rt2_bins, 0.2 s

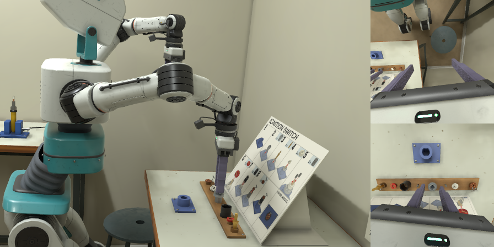R 483 -252 65, 0 0 -100, 26 97 0, 48. L 402 180 296, 0 0 -100, 0 100 0, 128. Base. Camera 14 -1449 540, 27 94 -22, 96 -25 8

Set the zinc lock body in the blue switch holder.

0 128 128 123 128 128 128 158 128 128 128 128 128 128 0 128 128 128
